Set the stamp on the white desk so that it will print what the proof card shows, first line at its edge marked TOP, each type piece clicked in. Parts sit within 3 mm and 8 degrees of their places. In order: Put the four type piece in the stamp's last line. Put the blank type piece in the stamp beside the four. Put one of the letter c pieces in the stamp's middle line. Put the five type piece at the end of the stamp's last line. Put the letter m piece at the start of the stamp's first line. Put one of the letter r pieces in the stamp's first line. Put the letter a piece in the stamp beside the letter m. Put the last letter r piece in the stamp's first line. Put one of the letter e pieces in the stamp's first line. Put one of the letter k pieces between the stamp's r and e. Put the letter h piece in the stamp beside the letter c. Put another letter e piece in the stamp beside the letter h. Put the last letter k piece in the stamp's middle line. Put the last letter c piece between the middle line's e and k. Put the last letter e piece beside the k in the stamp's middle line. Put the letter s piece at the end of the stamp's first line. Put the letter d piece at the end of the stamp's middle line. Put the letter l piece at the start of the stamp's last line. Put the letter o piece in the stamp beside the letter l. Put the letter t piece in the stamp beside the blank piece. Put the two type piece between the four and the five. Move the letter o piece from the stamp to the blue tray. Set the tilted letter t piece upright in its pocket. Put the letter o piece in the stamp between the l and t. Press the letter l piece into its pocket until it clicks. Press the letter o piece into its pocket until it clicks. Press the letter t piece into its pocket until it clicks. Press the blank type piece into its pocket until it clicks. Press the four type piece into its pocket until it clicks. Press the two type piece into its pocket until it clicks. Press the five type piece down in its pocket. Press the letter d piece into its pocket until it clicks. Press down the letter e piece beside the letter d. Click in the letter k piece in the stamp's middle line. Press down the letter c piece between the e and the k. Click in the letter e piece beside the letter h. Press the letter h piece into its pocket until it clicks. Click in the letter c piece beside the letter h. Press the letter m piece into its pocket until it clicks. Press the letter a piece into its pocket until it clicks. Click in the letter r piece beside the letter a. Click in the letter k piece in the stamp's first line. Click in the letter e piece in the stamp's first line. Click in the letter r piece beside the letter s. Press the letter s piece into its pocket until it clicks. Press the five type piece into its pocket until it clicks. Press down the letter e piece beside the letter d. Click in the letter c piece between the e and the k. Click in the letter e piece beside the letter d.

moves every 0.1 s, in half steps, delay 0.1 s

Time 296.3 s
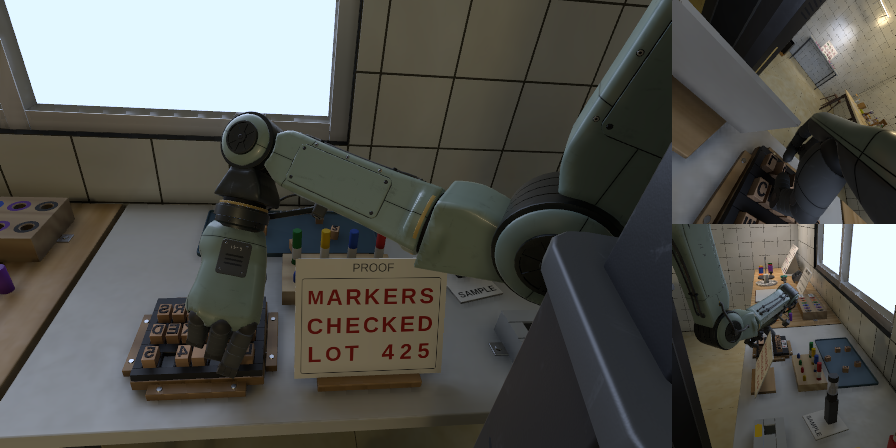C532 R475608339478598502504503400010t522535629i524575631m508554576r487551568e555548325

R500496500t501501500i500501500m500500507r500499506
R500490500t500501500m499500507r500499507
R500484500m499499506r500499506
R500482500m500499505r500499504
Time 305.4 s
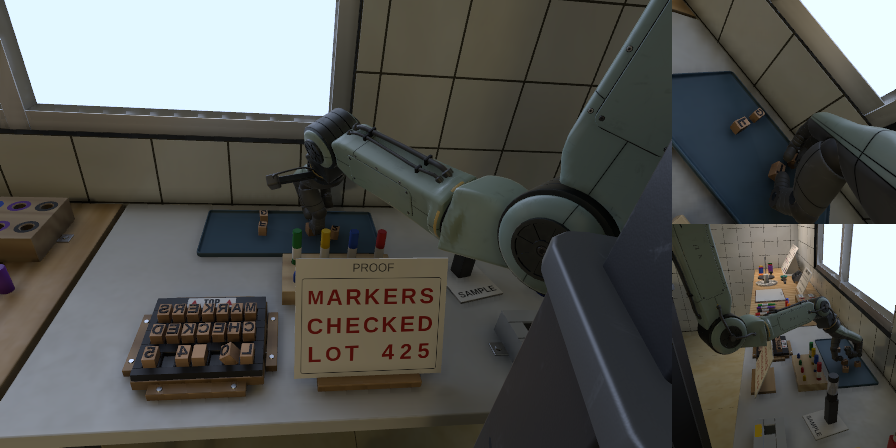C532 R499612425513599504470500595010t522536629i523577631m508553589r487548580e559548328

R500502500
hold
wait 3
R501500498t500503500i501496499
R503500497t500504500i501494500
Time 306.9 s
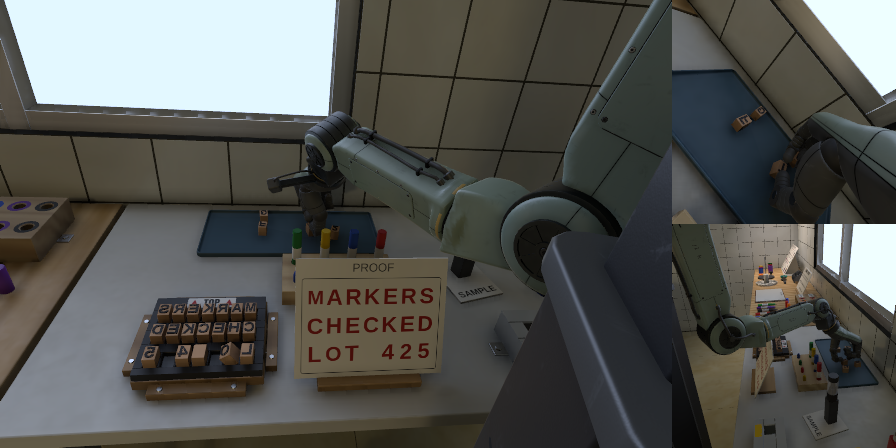C532 R499613424513599505470500595006t523537628i524573630m508552586r487548576e559548328

Rm500500496r500501497
Rm500500496r500501497
hold
R500492500m500501497r500501497
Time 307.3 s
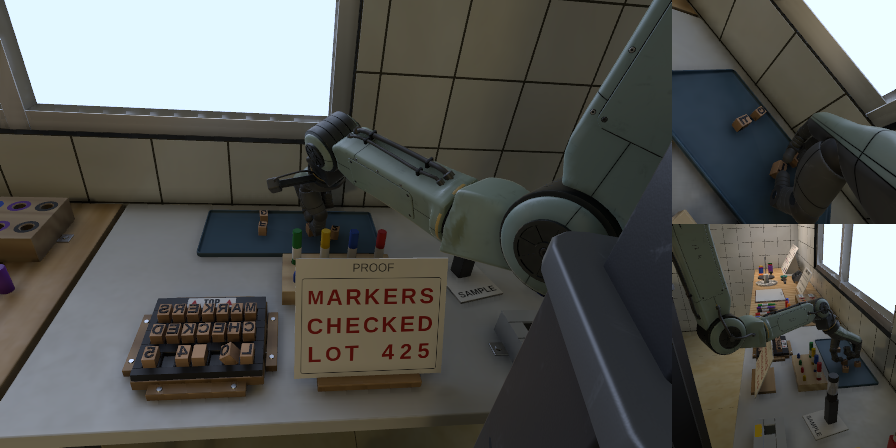C532 R499613424513599505470500595006t522537628i524573630m508552580r487549571e559548328

R497482500500498500500
R486464495500490500500
R470450489500480500500m500501499r499502499
R440456474500460500500
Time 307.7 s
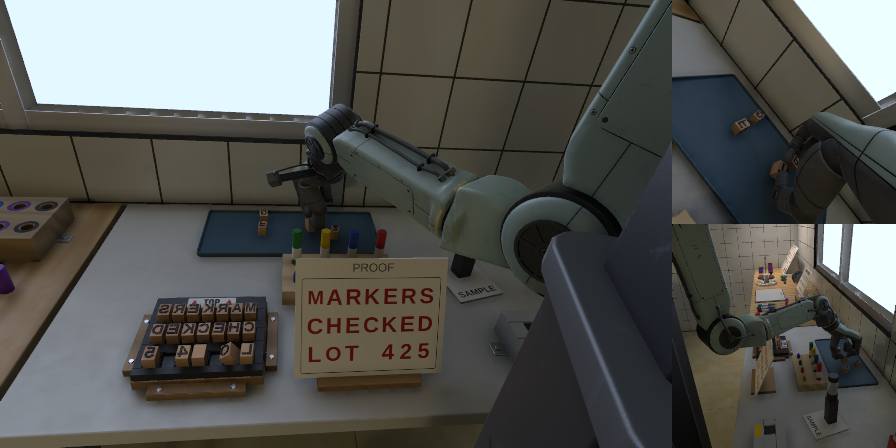C532 R498610424513599505468500595007t522537628i524573630m508553577r487550569e559548328

R417470458497442500500
R410478448497434500500
R411484440499434502500
R418488430499432502500
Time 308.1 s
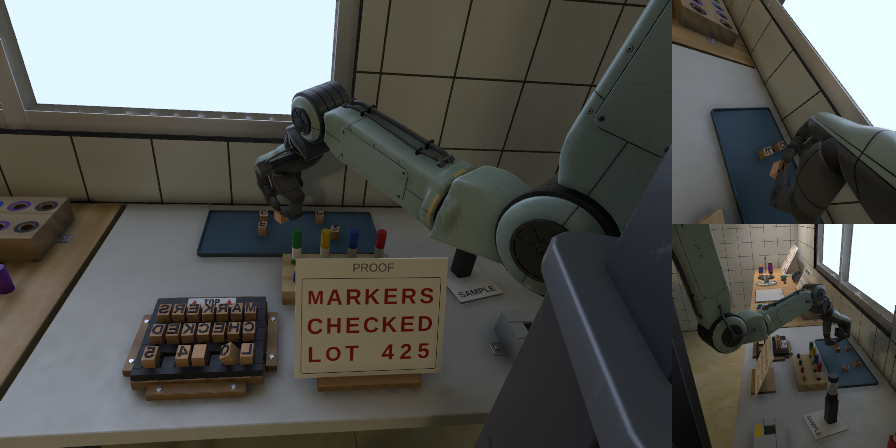C532 R484602417512599509438500579007t522537628i524573630m508554576r486552568e558548328

R426488424496432502500
R435490416496432502500
R443492410496430502500
R454494407497428500500
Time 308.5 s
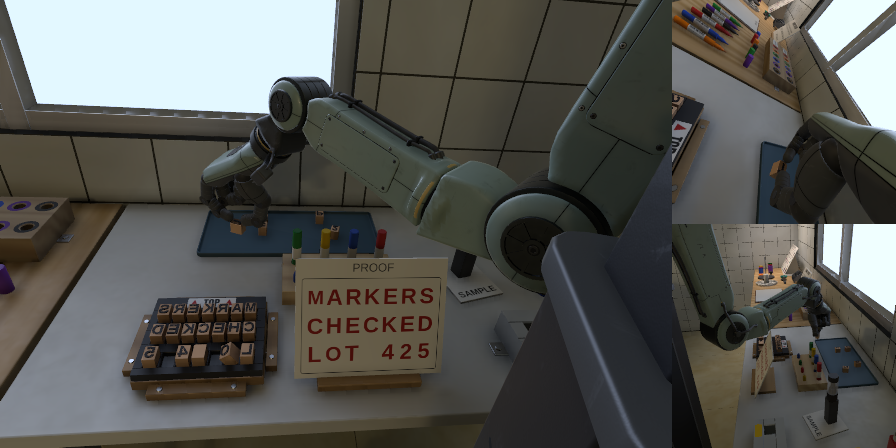C532 R465599399506599513405501532007t522537628i524573630m508554576r486552568e555548329

R463494403497428500500
R473496401496426499500
R484498400496426499500
R497500401496426499500
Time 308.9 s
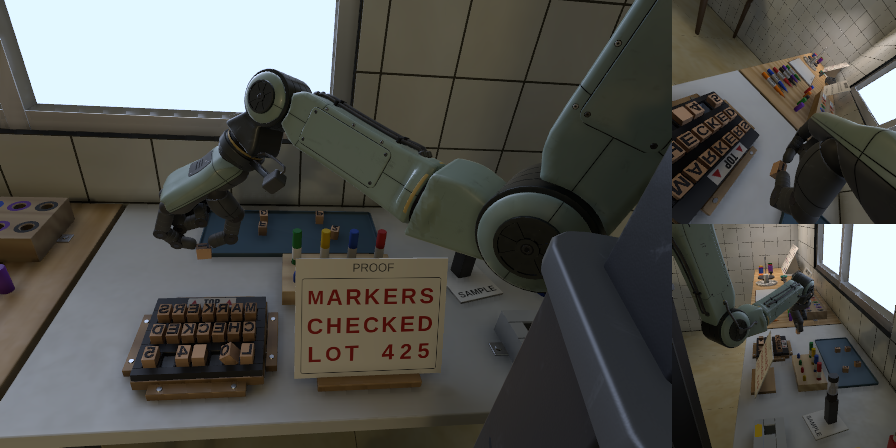C532 R456597378499599514403502477007t522537628i524573630m508554576r486552568e552547330

R508500406496424499500
R517500411496424499500
R525502418497424497500
R534506426497424497500
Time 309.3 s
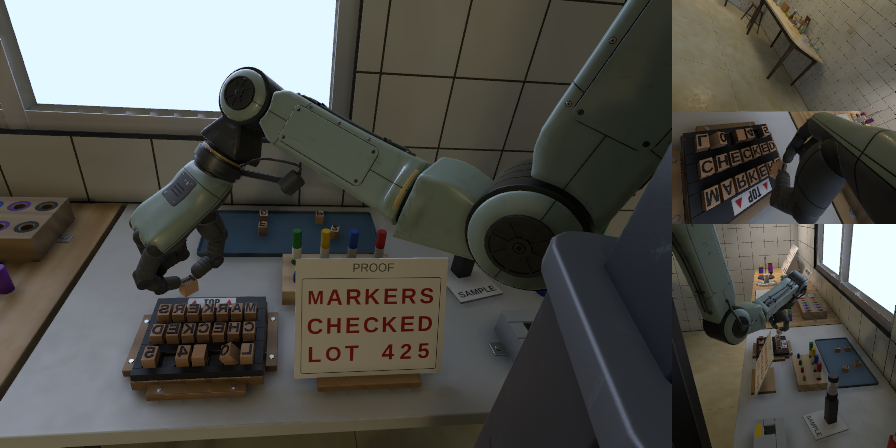C532 R457597357493599510431503428007t522537628i524573630m508554576r486552568e550547330

R540508437497426497500
R541510451498430496500
R539514462498438496500
R530516475498454496500
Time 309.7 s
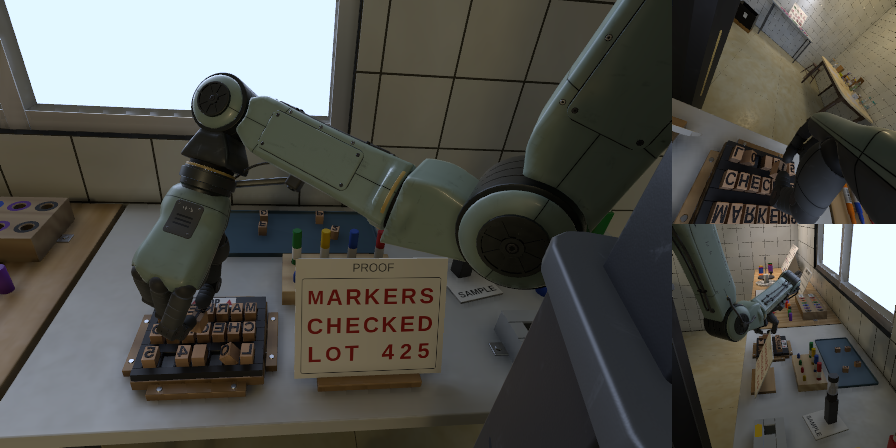C532 R465599343490599506480503402007t522537628i524573630m508554576r486552568e547546329

R520516486500470497500
R511514494498484499500
R505510497498494499500
R502506501
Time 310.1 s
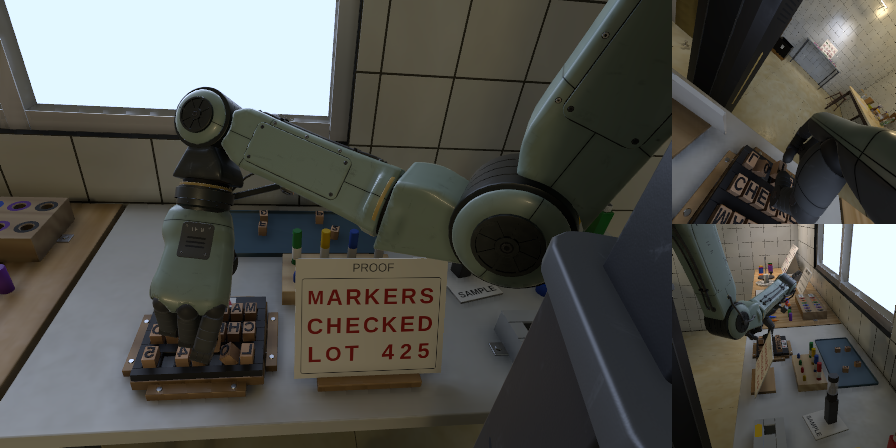C532 R469602339490599503505503400007t522537628i524573630m508554576r486552568e545546329

hold
R500500500
hold
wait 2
R503504500499504502500
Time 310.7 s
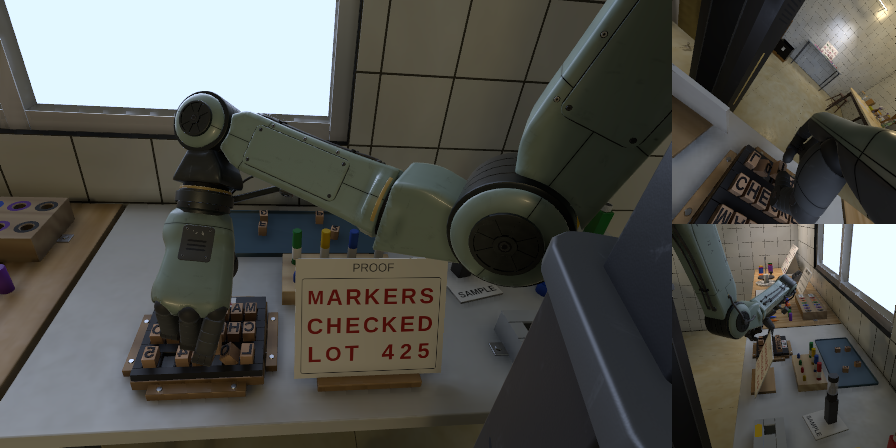C532 R470603339490599502506503400007t522537628i524573630m508554576r486552568e545546329

R503508500497506503500
R503514500500504503500
R500516500
R500516500500500500500
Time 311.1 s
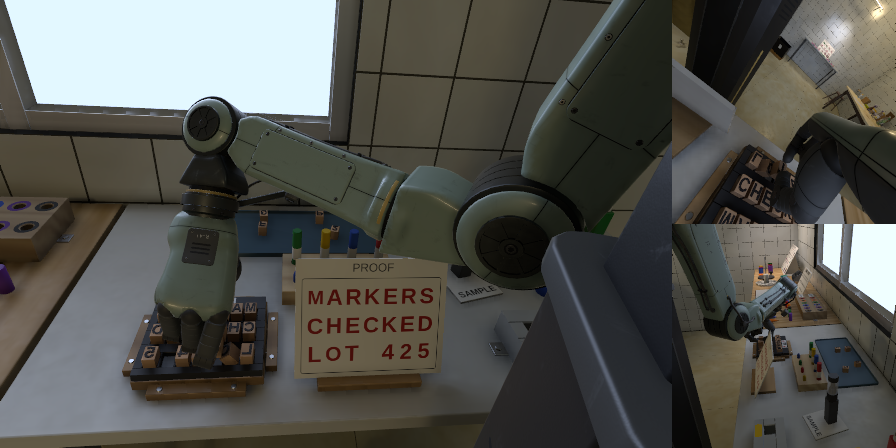C532 R470605339488599502503502400007t522537628i524573630m508554576r486552568e547546329

R500514500
R503512500
R502508501
hold
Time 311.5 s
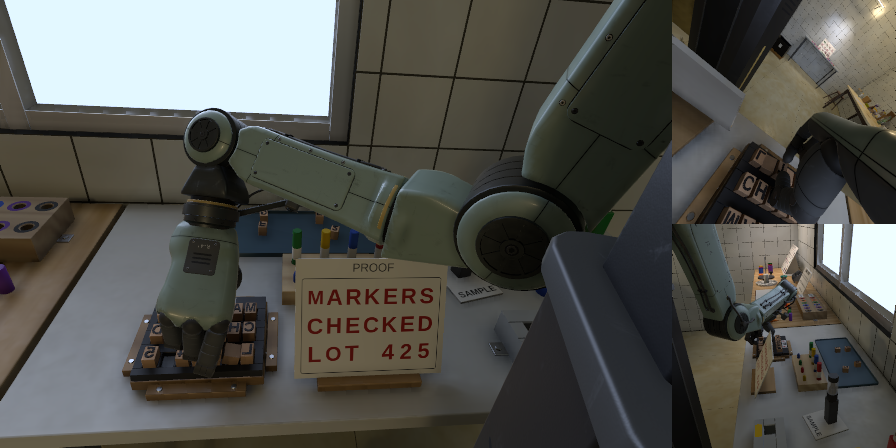C532 R470607339489599502503502400007t522537628i524573630m508554576r486552568e547546329

hold
hold
Rt502507498
Rt501504499i501496499
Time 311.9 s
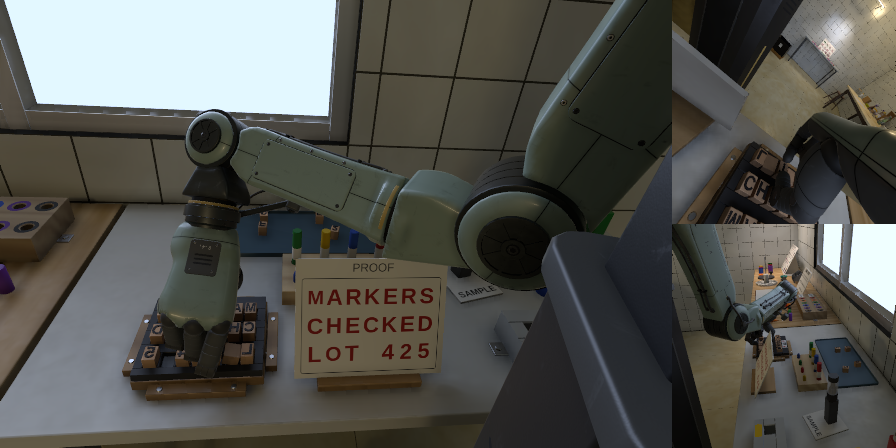C532 R470608339488599502503502400007t522537628i524573630m508554576r486552568e547546329

Rt500501500i500499500
Rt500499500i500501500
hold
Rt500498500i500502500
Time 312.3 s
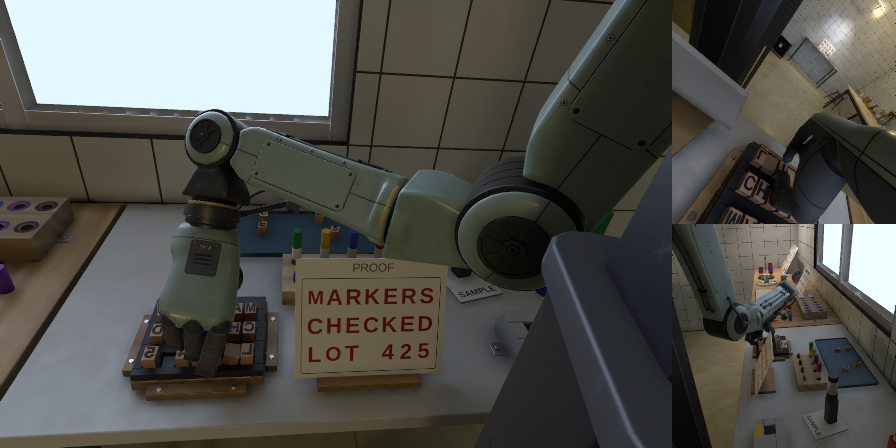C532 R470608339488599502503502400008t522537628i524573630m508554576r486552568e547546329

hold
R500496500
R500490500t500501500i500501500m500499504r500498504
R493482502500508500500m500500507r501497507
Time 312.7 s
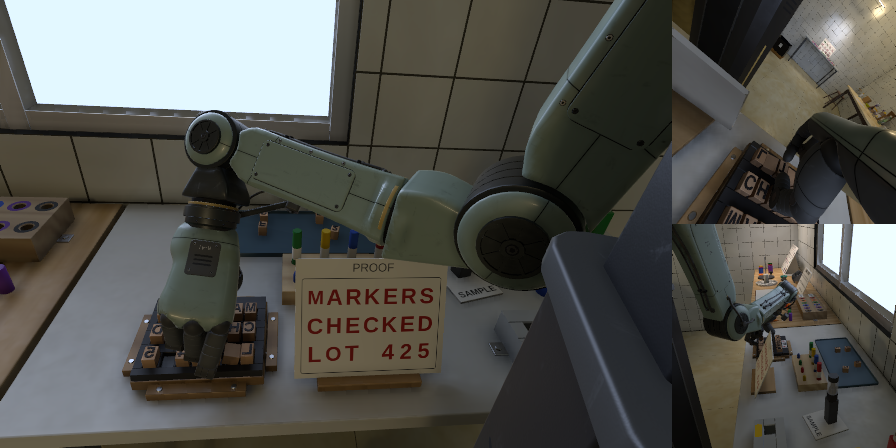C532 R470608339489599502503502400010t522535628i524575630m508554576r486552568e547546329

R481474510500526500500m500500507r501497508
R467474522500544500500t500500501m500500507r500499506
R457480534499560502500m500499506r500500504
R453486547500570503500r500500503
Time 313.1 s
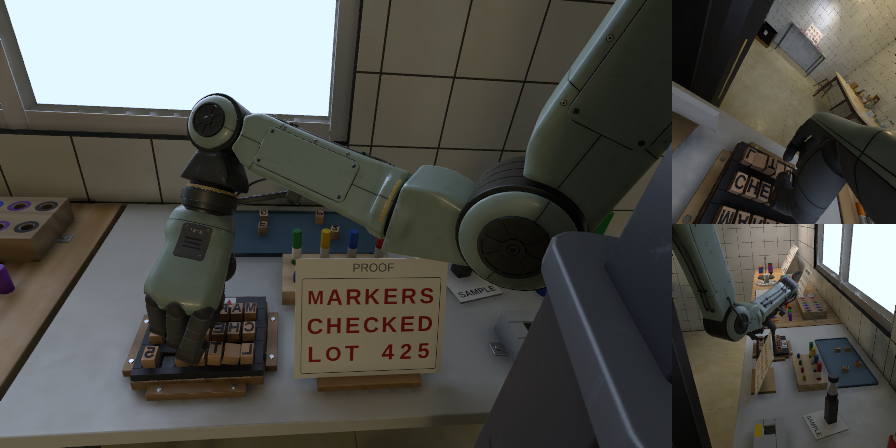C532 R466603341489599504484502401010t522536628i524576630m508553585r487548576e547546329

R456492559500574503500m500500502
R462494568500574503500m500500501
R468496576502574501500
R477498584502574501500
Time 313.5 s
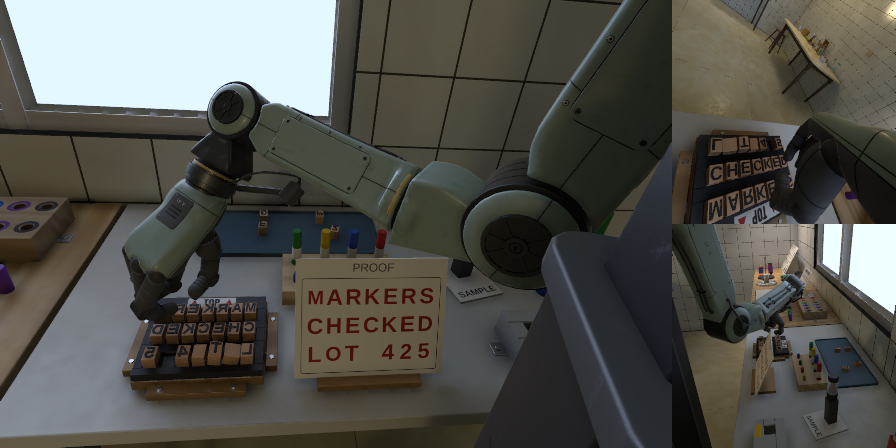C532 R456601354492599509435501424009t522536629i524576630m508553589r487548579e549547330

R487498587503574503500
R497500591503574503500
R507500592503572503500
R517502592503570500500
